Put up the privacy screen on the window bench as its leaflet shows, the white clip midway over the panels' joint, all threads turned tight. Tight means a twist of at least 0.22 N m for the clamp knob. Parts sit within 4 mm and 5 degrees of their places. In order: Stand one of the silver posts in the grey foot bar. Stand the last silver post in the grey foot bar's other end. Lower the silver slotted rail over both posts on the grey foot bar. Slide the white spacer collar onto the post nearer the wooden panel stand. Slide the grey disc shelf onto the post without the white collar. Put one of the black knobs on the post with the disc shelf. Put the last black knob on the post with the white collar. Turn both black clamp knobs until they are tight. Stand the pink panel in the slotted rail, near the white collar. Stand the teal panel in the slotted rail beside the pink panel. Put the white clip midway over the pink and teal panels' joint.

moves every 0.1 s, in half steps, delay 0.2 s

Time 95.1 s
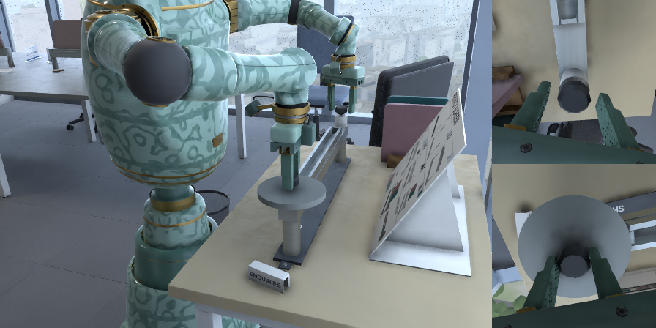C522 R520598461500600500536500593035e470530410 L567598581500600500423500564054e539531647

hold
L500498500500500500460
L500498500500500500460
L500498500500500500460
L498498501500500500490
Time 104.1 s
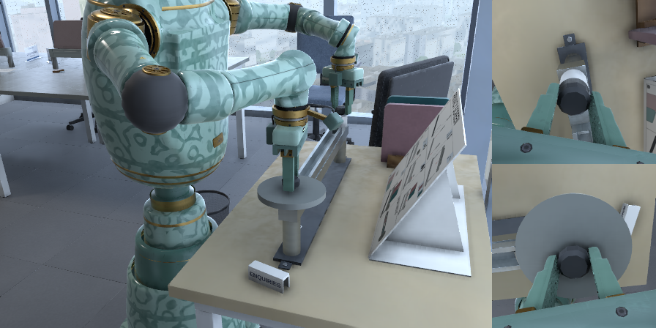C522 R520599461500600501461501408035e468540410 L567599581501600500560499420035e538537647

R500498500496624501500 L496500501501626504500
R500498500496624501500 L496500501501626502500
R500498500498624501500 L496500501501624502500
R500498500498624501500 L494500502501624502500
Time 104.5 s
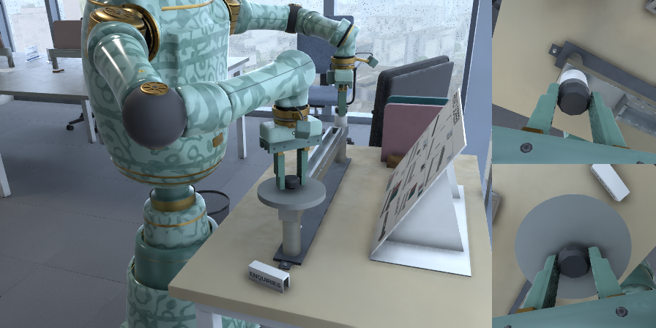C522 R520599461500600500404500473035e467546411 L567599581500600500475500403035e538538647

R500498500498624501500 L495500504501624502500
R500498500498616501500 L497500503501616502500
R500498500500574500500 L497500503501574502500
R500498500500528500500 L497500503501530502500
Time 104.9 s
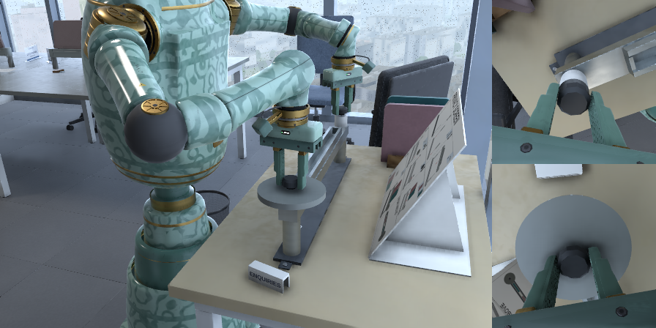C522 R520599461500600500419500558035e466553413 L567599580500600500409500459035e537540647

hold
hold
R500498500500498500513 L497500503500498500513
hold
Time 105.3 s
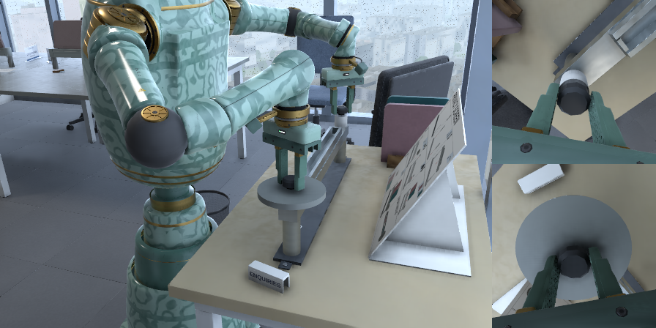C522 R520599461500600500434500575035e466555414 L567599580500600500402500481035e537540647

hold
R498500501
R498500501500492500500 L500498500501492502500
R498500501500450500500 L498498501500450500500
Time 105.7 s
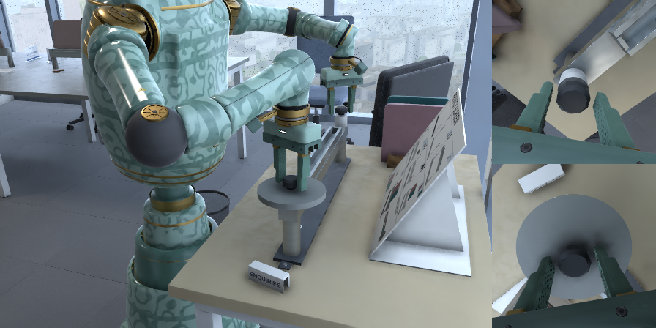C522 R521599461500600500434500575048e466555414 L566599581500600500402500480048e537540648

R498498501500404500500 L498498501502404499500
R498498501502380499500 L500500500502380499500e504488499
R500500500502378499500 L500500500499376498500
R500500500502376499500 L500498500499376498500
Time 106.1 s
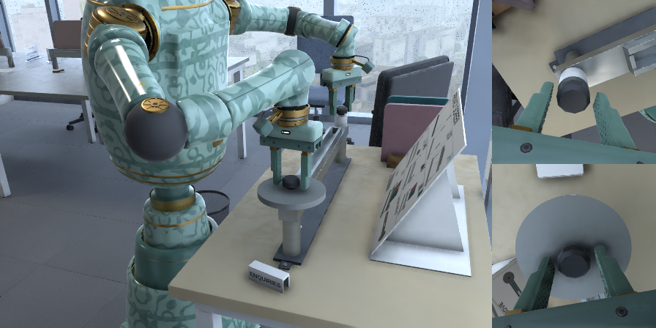C522 R520599461500600500407500538048e466552413 L566599581500600500421500439048e537540647

R498498501500376500500 L498498501500376500500
R498498501500376500500 L500498500500376500500
R500498500502376499500 L500500500502376499500
R500498500502376499500 L498500501502376499500
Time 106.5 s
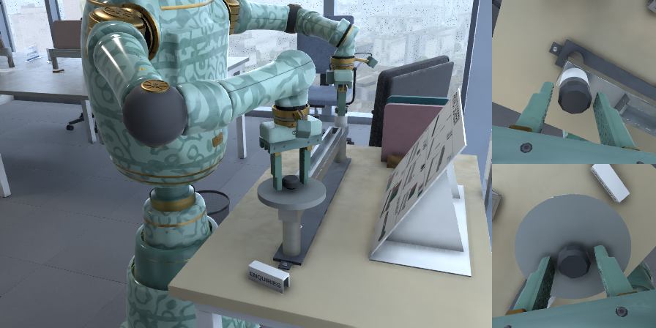C522 R520599461500600500413500451048e467546411 L566599581500600500498500400048e537538647

R499498498502378499500 L498498501501376498500
R498500501500376500500 L500498500499376498500
R498500501500376500500 L500500500500376500500e504486499
R500498500502376499500 L500498500500376500500
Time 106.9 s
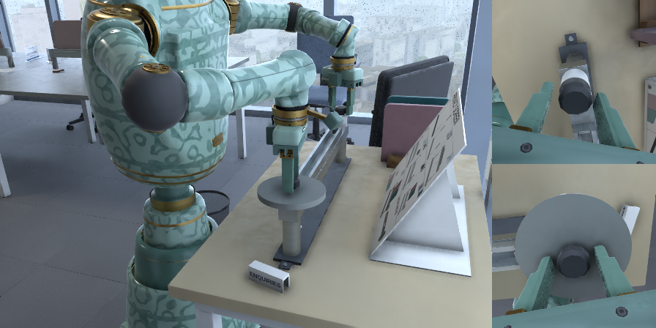C522 R520599460500600500483500401048e468540410 L566599581500600500577500436048e538537647

R500498500502378501500 L500498500502376499500
R500498500502376499500 L498498501500376500500
R498498501502376499500 L498500501499376498500
R498498501500376500500 L498500501499376498500
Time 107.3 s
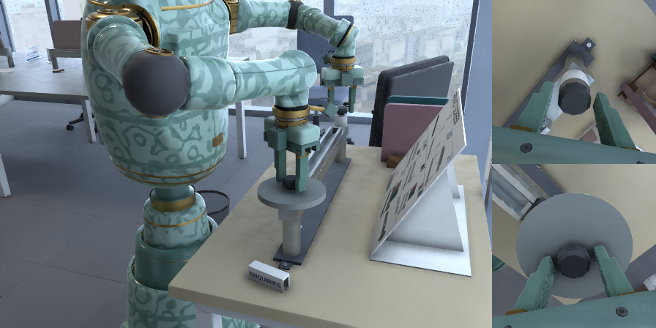C522 R520599461500600500567500426048e469534410 L566599581500600500598500521048e538534647

R498500501500376500500 L500498500500376500500
R500500500502376501500 L500498500500376500500
R500500500502376501500 L500500500500376500500
R500498500502376499500 L498500499500376500500
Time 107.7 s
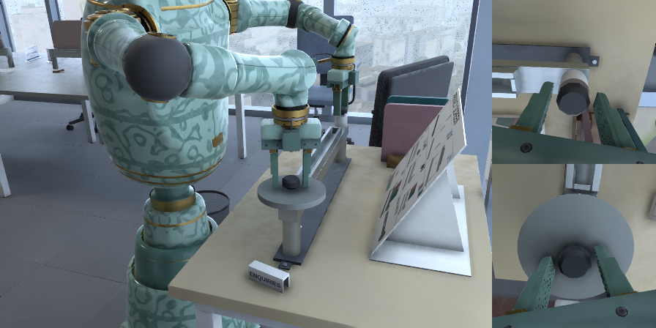C522 R520599461500600500600500506048e470529410 L566599581500600500545500590048e538533647

R498498501502384499460 L498498501500384500460
R498498501500426500460 L498498501502426499460
R498500501500472500465 L501498502502472499465
hold
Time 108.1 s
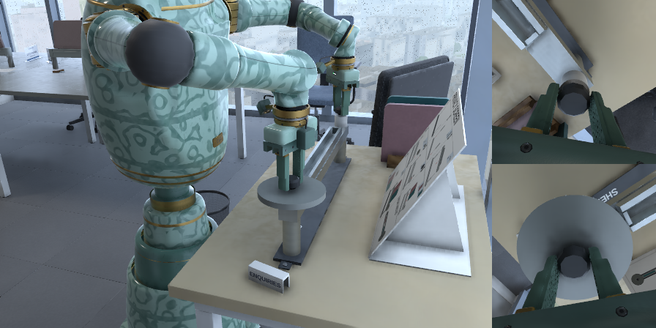C522 R521599461500600500562500579035e471524411 L566599581500600500463500593035e539533647

R498500501500510500500 L501498502500508500500
R498500501498552501500 L501498502500550500500
R498500501498596501500e498510499 L501498502500596500500e500498500
R498500501498618501500 L501498502500620500500
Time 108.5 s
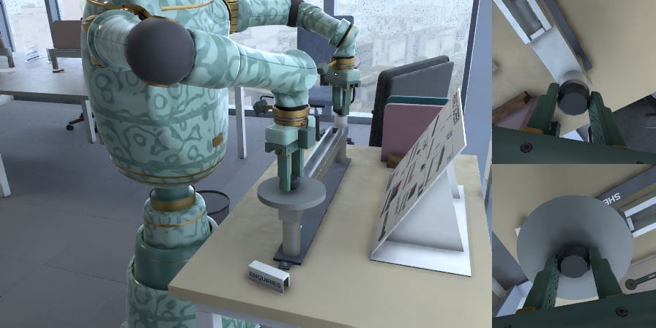C522 R521599461500600500562500578035e472524411 L566599581500600500463500593035e539532647

R498500501498624501500 L501498502500624500500
R498500501498624501500 L501498502500626500500
R498500501498624501500 L500498500500624500500
R498500501498624501500 L500498500501624502500
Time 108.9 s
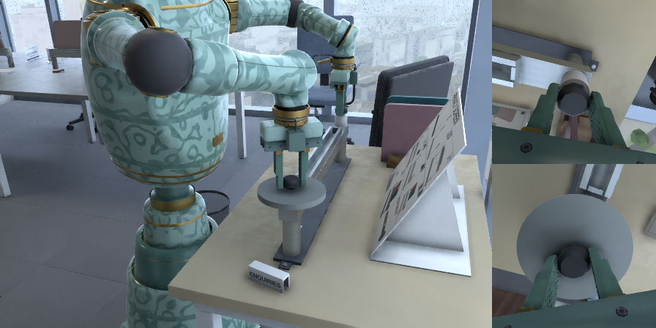C522 R521599461500600500599500516035e471527410 L566599581500600500535500594035e538533647

R498500501498624501500 L500498500501624502500
R498500501500624500500 L498500499499624502500
R498500501500624500500 L498500499499624502500
R498500501498624501500 L498500499499626502500
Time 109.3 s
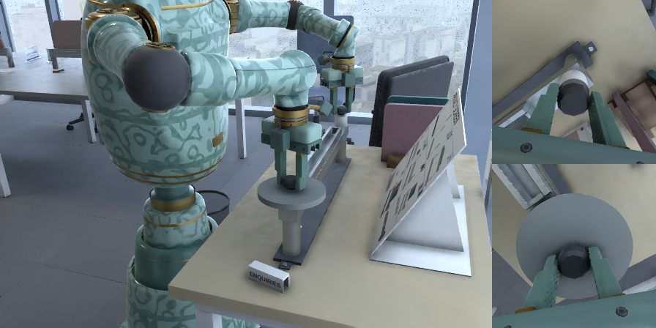C522 R521599461500600500566500425035e470532410 L566599581500600501598499520035e538535647

R498500501498624501500 L498500499501626502500e502498499
R498500501498624501500 L496500499501624502500
R498500501498624501500 L496500499501624502500
R498500501498624501500 L496500499501624504500
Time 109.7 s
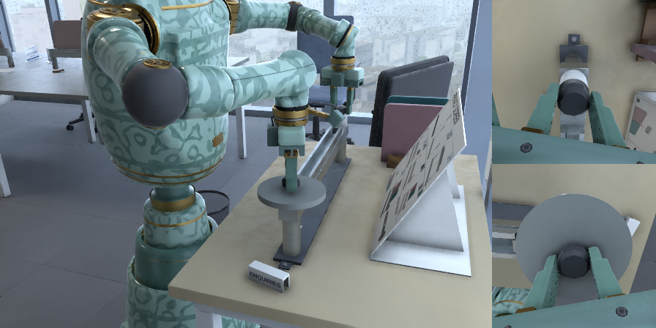C522 R521599461500600500483500402035e468538410 L567599581501600500576499435035e538536647

R498500501498624501500 L494500500501624504500
R498500501498624501500 L494500500501624502500
R498500501498624501500 L494500502501626502500
R498500501498624501500 L494500502501626502500
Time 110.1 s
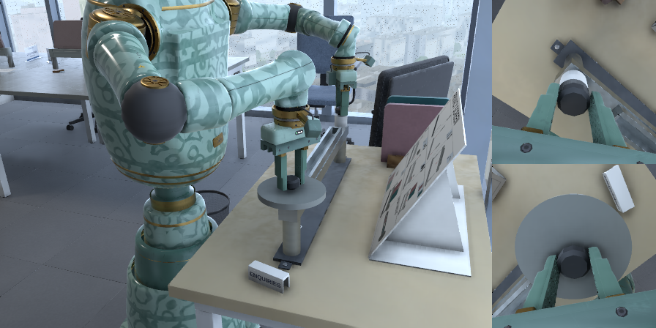C522 R520599461501600501412501452035e467544410 L567599581501600500498500400035e538537647

R498500501498624501500 L494500502501624502500
R500500500499624502500 L495500504501624502500
R500500500498616501500 L495500504501616502500
R500500500500576500500 L495500504502576501500
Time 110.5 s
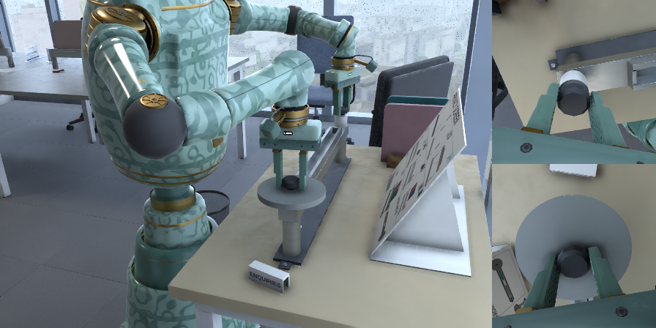C522 R520599461501600500408501539035e466550412 L567599580501600499420500439035e537539647

L495500504502530501500
R500500500500504500500
hold
R500500500500500500513 L497500505501500502513
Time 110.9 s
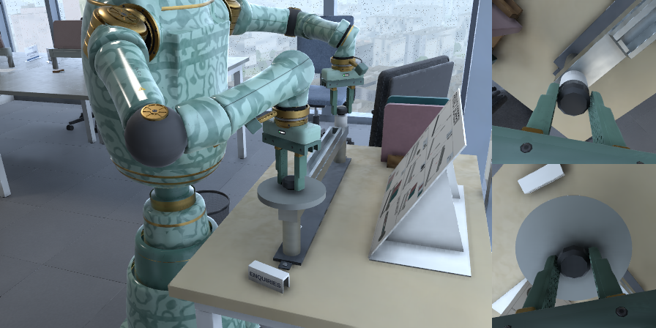C522 R520600461500600500434500575035e466555413 L567599580501600500402501481035e537540647

hold
R498498501500498500500 L497498503
hold
R500500500500490500500 L498500499502490499500
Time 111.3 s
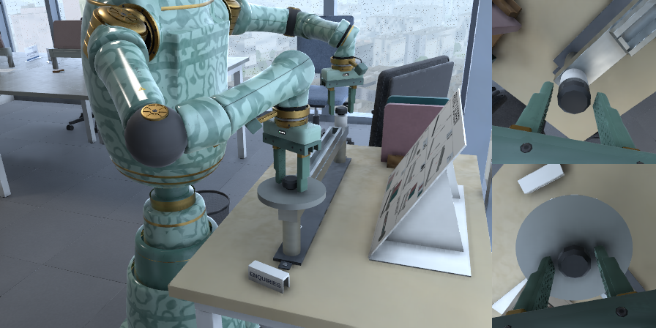C522 R521600460500600500434500575048e466555413 L566600581500600500402500481048e537540647

R500500500500450500500 L498500501502448499500
R500498500502404499500 L500500500500404500500
R498498501502380499500 L500498500499382498500
R498500501500376500500 L500498500499376498500e501488502
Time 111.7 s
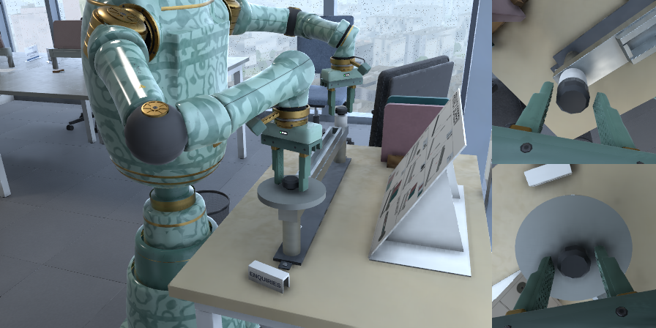C522 R521600461500600500418500557048e466553413 L566600581500600500409500458048e537540647

R498500501500378500500 L500498500499376498500
R500498500502376499500 L501500502502376499500
R500498500502376501500 L498500501502376499500
R500498500500376500500 L498498501500376500500
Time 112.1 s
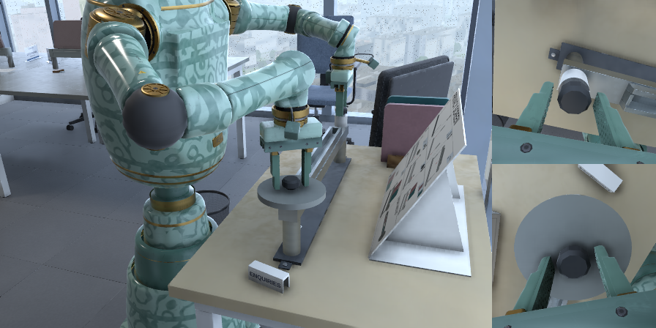C522 R520600461500600500404500472048e467547411 L566599581500600500476500403048e537538647

R498498501500378500500 L498498501499376498500
R498498501502378499500 L500498500499376498500
R498500501502376501500 L500500500500376500500
R499500498502376499500 L500500500500376500500e504486499
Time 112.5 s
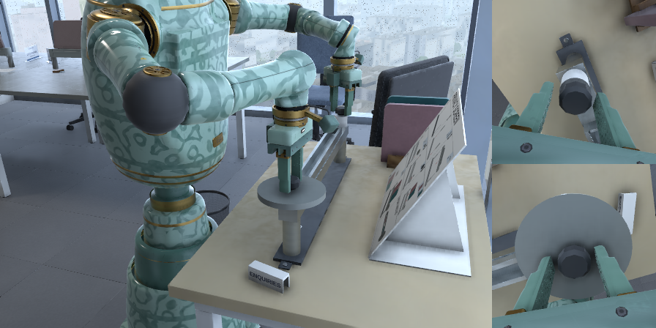C522 R520599461500600500462500407048e468541410 L566599581500600500561500421048e538537647

R500498500502376499500 L500500500502376499500
R498498501502376499500 L498498501502376499500
R498498501500376500500 L498498499500376500500
R500500500500376500500 L498498501499376498500
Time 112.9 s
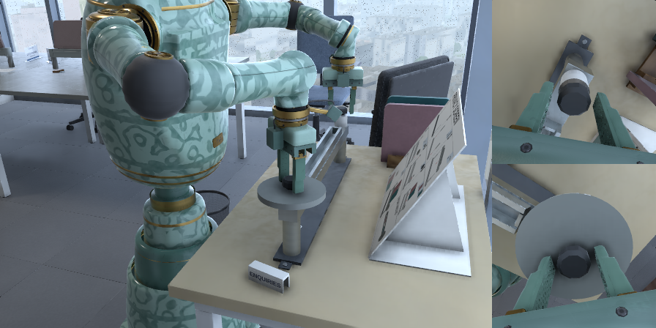C522 R521599461500600500549500413048e469535410 L566600581500600501600500498048e538535647

R500500500502376499500 L500500500499376498500
R500498500502378499500 L500500500500376500500
R498498501502378499500 L500500500500376500500
R498498501501376502500 L498498501500376500500
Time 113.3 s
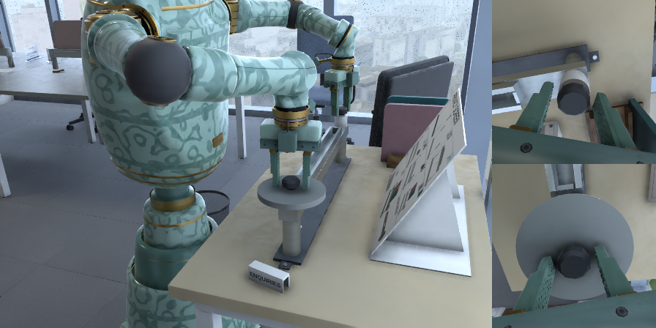C522 R520600461500600500599500484048e470530410 L566600581500600500563500577048e538534647

R498500501500376500500 L498498501499376498500
R500498500502384499460 L498498501499384498460
R500498500502426499460 L500500500500426500460
R500500500500472500460 L501498502502472499464
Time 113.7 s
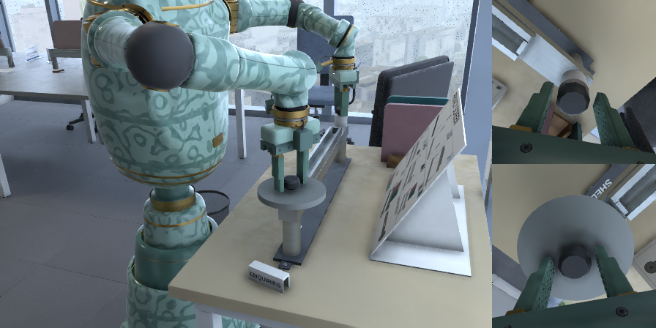C522 R520600461500600500574500567048e471525411 L566600581500600500479500598047e538533647

R498500501498496501490
R498500501498508501490 L501498502500508500500
R498500501498550501490 L501498502500550500500e500496500
R498500501499596502500 L501500502500596500500
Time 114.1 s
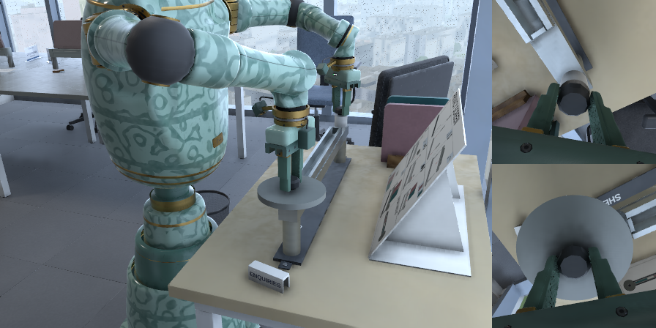C522 R521599461500600500558500582035e472524411 L566600581500600500458500591034e539533647

R498500501499620502500 L501500502500622500500
R498500501498624501500 L501500502501626502500
R498500501498624501500 L501500502501626502500
R498500501498624501500 L500500500500626500500
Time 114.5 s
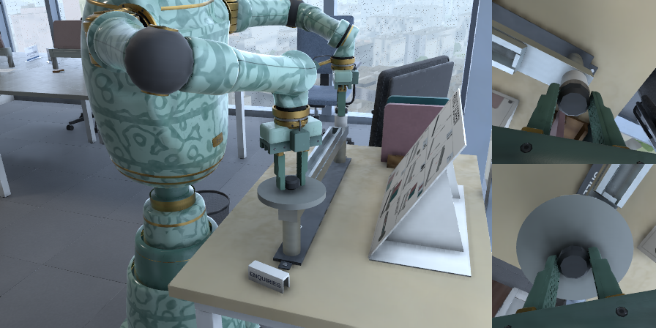C522 R521600461500600500596500527034e471527410 L566600581500600500524500597034e538533647

R498500501500624500500 L500500500500624500500
R498500501500624500500e496518499 L500500500500624500500
R498500501500624500500 L498500501498624501500
R498500501498624501500 L498500499499624502500
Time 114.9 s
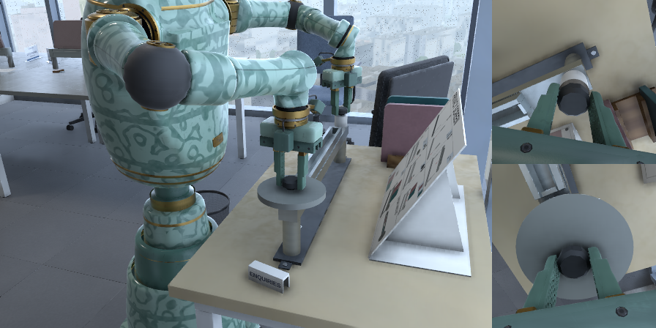C522 R521600461500600500581500442034e470532410 L566600581500600500591500542034e538535647

R498500501498624501500 L498500499501624502500e501502498
R498500501498624501500 L498500499501624502500
R498500501498624501500 L496500499501626502500
R498500501498624501500 L496500499501626502500
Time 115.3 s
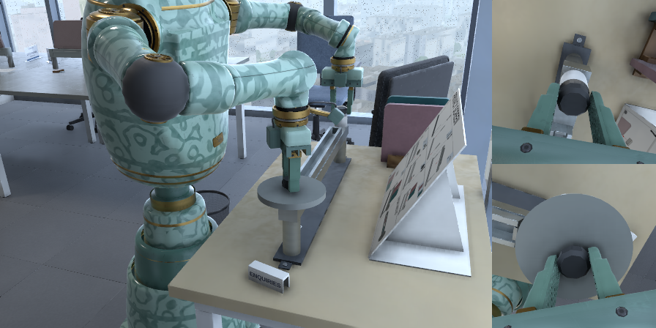C522 R521600461500600501505501400034e469536410 L567600581501600500589499455034e538536647

R498500501498624501500 L496500499501624502500
R498500501498624501500 L494500500501624504500
R498500501498624501500 L494500500501624504500
R498500501498624501500 L494500502501626502500
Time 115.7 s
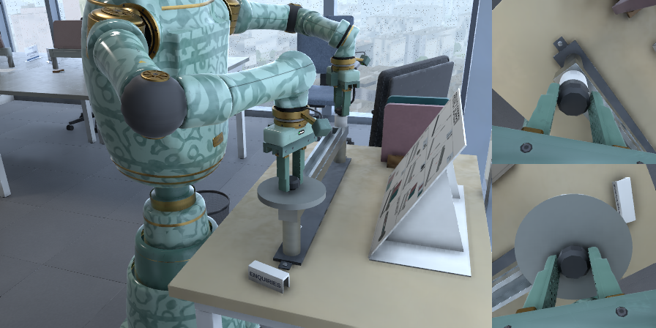C522 R520600461501600501425501434034e467542410 L567600581501600499520499402034e537537647

R498500501498624501500 L494500502501626502500e500502500
R498500501499624502500 L494500502501624502500
R500500500499624502500 L495500504501624502500
R500500500498616501500 L495500504501616502500
